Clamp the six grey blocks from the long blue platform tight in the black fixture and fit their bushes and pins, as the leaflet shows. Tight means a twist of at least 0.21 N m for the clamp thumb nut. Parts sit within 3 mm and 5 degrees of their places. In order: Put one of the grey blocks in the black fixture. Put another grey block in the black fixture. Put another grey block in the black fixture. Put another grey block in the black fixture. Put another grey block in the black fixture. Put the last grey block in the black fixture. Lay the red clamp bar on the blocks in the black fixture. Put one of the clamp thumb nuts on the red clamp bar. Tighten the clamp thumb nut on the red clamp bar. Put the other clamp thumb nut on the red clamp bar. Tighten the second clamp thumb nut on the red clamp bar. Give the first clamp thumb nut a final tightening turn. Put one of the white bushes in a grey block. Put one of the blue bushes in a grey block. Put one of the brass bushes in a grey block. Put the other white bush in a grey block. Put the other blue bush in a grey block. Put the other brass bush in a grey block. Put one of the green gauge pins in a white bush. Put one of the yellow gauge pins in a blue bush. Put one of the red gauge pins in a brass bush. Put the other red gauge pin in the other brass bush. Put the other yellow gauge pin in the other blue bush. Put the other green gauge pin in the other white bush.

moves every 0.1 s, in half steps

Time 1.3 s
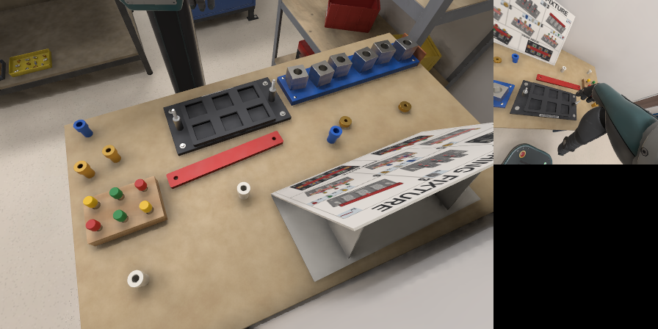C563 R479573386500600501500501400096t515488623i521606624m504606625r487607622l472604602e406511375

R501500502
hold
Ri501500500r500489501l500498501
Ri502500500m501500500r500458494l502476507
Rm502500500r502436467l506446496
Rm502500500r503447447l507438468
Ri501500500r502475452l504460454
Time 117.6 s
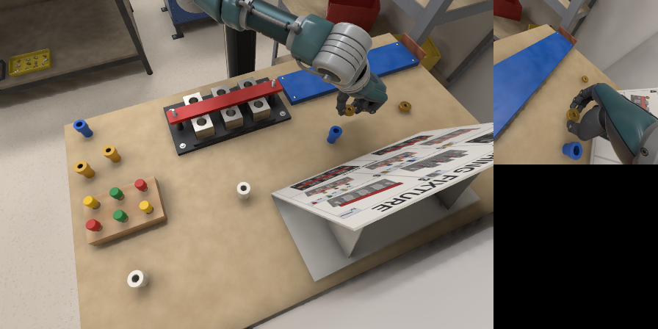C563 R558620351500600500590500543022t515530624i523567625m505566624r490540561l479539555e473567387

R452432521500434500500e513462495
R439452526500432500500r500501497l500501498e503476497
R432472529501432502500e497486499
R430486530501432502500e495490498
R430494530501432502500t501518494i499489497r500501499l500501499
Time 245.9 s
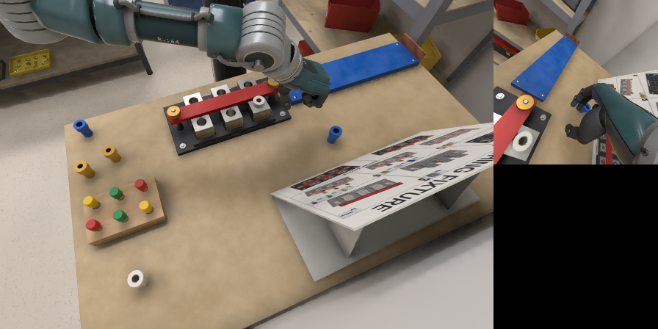C563 R528612346499600503594500535037t515521624i524573625m506573625r490541566l479539559e427552341

R599508468497474499500e614518472
R597518468497476499500e613520481
R572528476497482499500e589524491
R542534486497490499500
R516524496497496499500
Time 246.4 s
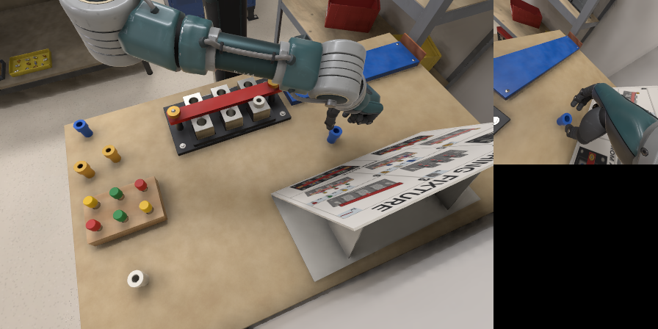C563 R550618338500600502585499553036t515521624i524573625m506573625r490541566l478539559e452558337

hold
hold
hold
R501512502
R499524503
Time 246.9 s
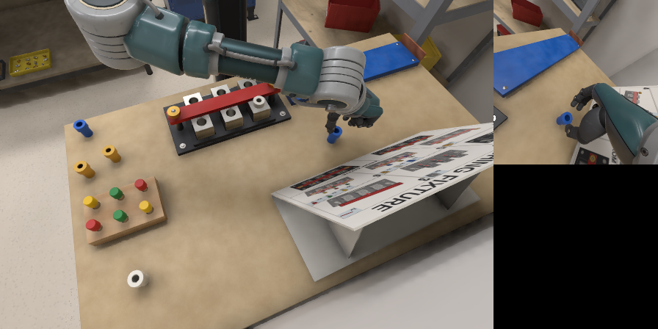C563 R550620338500600501585499553036t515521624i524573625m506573625r490541566l478539559e452559337

R499532503
R501530502
R501520504
hold
hold
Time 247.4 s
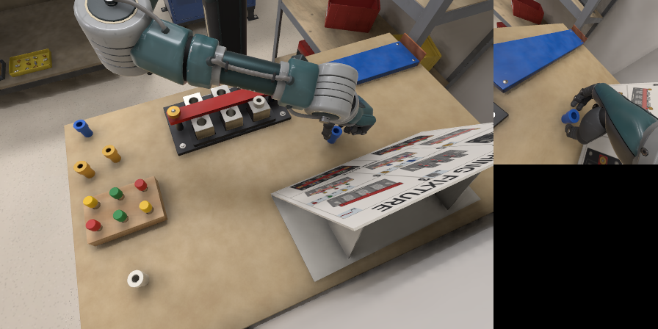C563 R550626338500600501585500553036t515521624i524573625m506573625r490541566l478539559e453563337

Rt500501501i500497500m500497500
Rt500507501i500492500m500491500
Rt500511500i500489500m500488500
Rt500503500i500499500m500498500
Rt501508498i499496499m500497498r500500499l500500499
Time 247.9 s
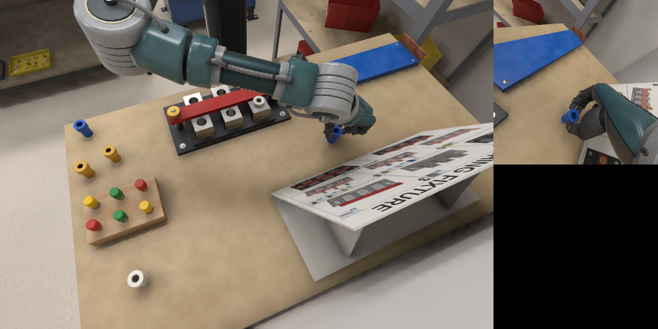C563 R550626338500600501585499553024t515527625i524566626m506565626r490541566l478539559e453563337

Rt501514496i499494498m500495497r500500497l501500497
R501496502t501517495i499491498m500492497
R499476503r500500497
R498450505i499492498m500492498r500500497l501500498e496472495
R489424511500498500500l501500498e487454494
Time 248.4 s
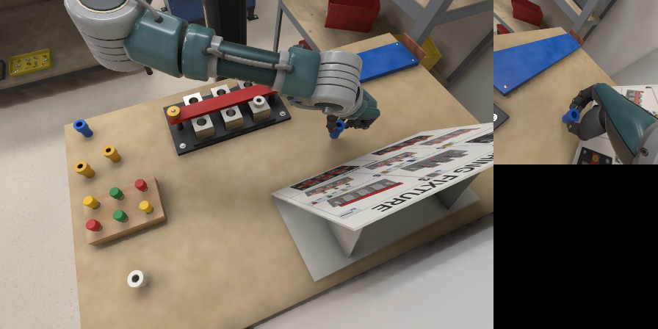C563 R549619338500600501585500553020t515530624i524564625m506565625r490541562l479539556e452560337

R476410520m500492497r500500497l500500498
R455414533r500500497l500500498
R435434547
R421460555501498502500r500501497l500501498
R413482558e413488519
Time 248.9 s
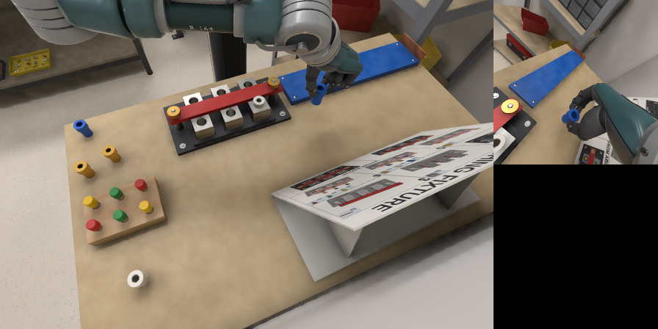C563 R533601349500600500584500554020t515529624i524564625m506564625r490541558l479540553e436549338

R410496561501498502500e408494528
R409500564e408496534
R409502564503498501500t502516495r500501499l500501499e407500541
R410506561e413502547
R415520557501498502500
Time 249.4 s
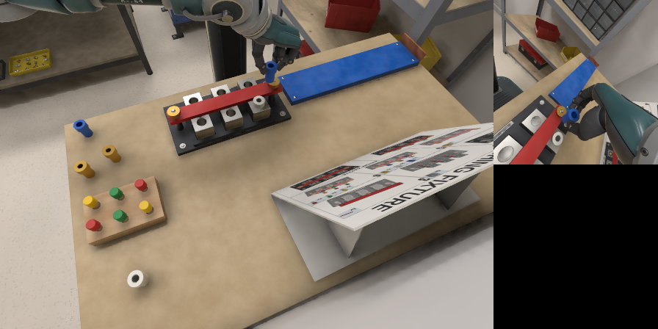C563 R508602365500600501583500555020t515529624i524564625m506564625r490542557l478541551e411548348

R424530552
R448538538501498502500
R476538520
R494524507
hold
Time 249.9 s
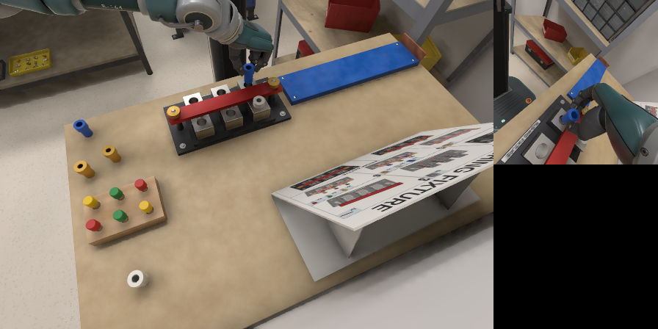C563 R498610371499600501583500556020t515530624i524564625m506564625r490542556l478541551e400552356

R501500504
hold
R501500502
R500504500502500499500
R498508501504500499500
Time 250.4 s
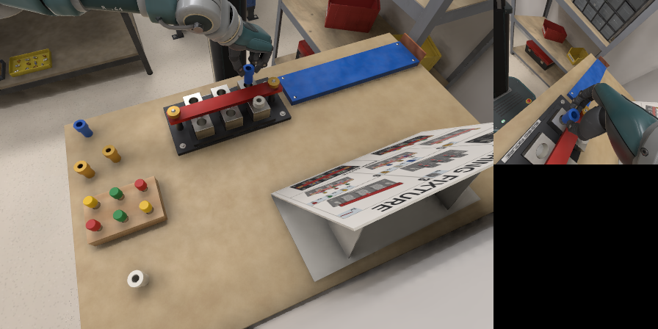C563 R498611371499600502583499556020t515530624i524564625m506564625r490542556l478541551e400552356

R499510503506500500500
R499510503506500500500
R501508502
R501506502
R503506503
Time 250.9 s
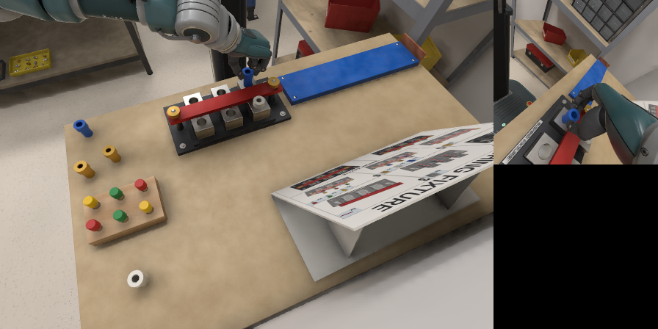C563 R498613371500600505583497556020t515530624i524564625m506564625r490542556l478541551e400554356

R503506503
R503506501
R501508502
R499508503
R500510504
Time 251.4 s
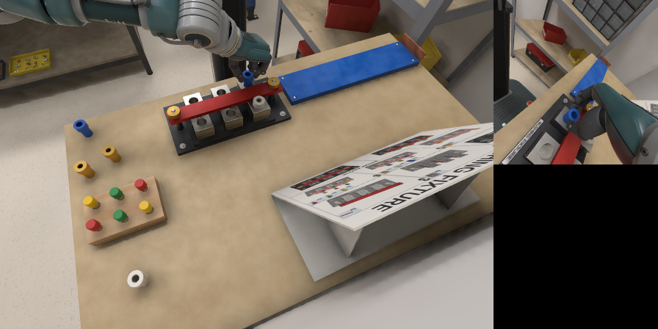C563 R498615371500600505583497556020t515530624i524564625m506564625r490542556l478541551e400554356

R501510504
R503510501t502515496i498491497r499501499
R501510502
R501510504
R501508504
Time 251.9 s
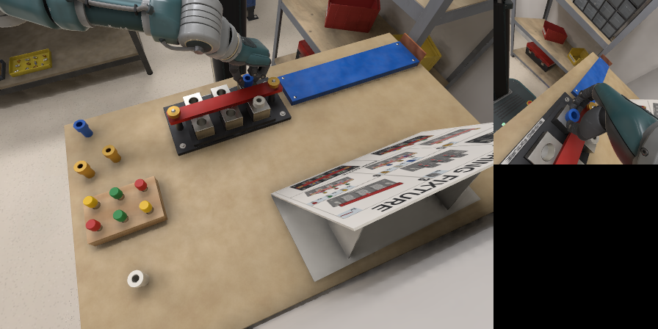C563 R498618371500600505583497556020t515529624i523564625m506564625r489543556l478541551e400556356

R501510502
R501510502
R501508504
hold
R501502502
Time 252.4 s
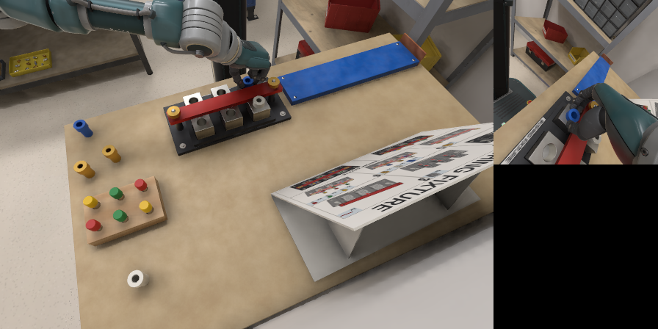C563 R498620371500600505583497556020t515529624i523564625m506564625r489543556l478541551e401556356

hold
hold
Rt501510498i499495499m500496499
Rt500502500i500499500m500499500
Rt500499500i500501500m500501500
Rt500498500i500501500m500501500
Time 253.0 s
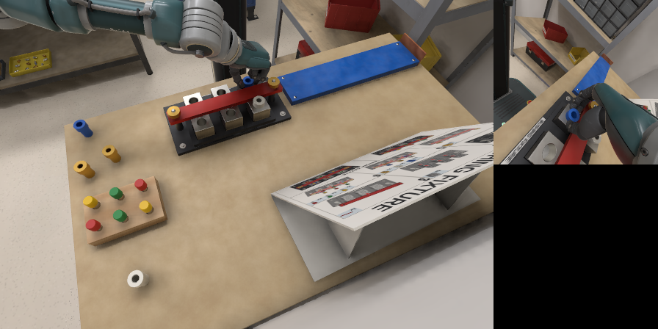C563 R498620371500600505583497556022t516529624i524566626m506565625r489543556l478541551e401556356

Rt500497500i500501500m500501500
Rt500497500i500502500m500502500
Rt500492500i500506499m500506499r500499502l500499502
Rt500492500m500507499r501497503l501497503
Rt499491500i500504500m500506500r500498506l501498505
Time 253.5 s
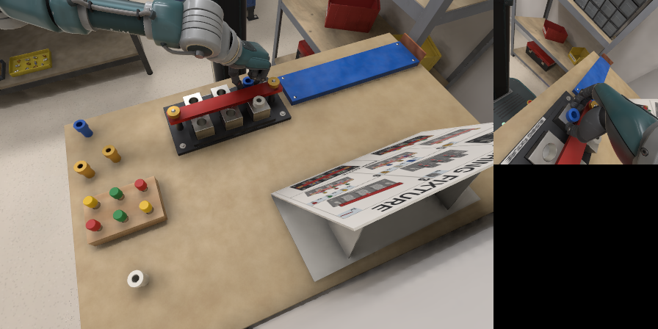C563 R498620371500600505583497556033t516523624i524571625m506571624r490542558l478540553e401556356

R501500504t499498501m500502501r500499504
R501492504r500500503
R499472503t500502500r500500502l500500502
R490452495500502500500m500499500r500500502e482476514
R464442480498504501500r500500502l500500502
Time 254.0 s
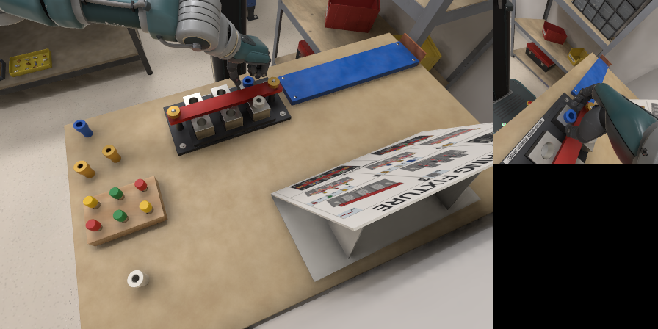C563 R497615370500600505583497556036t515521624i524572625m506573625r490540563l478539557e399554357

R439446464498508501500r500500502
R419466452498510501500r500500502l501500502
R409484448500512500500r500500502
R408496446500512500500
R408500446499512503500
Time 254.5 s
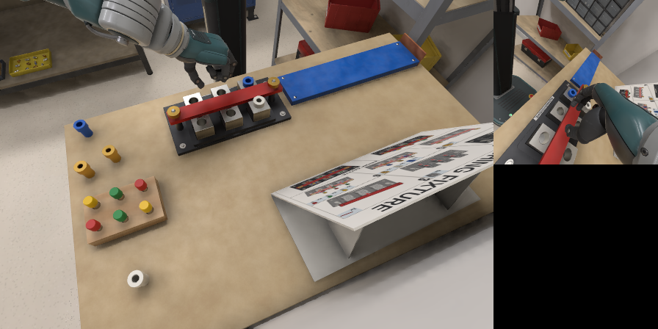C563 R475607357501600504588497547036t515521624i524572625m506572625r490540566l479539559e383551375

R410500445497514503500
R408498446498514501500
R408498446498514501500
R407500444499514503500
R408500446499514503500
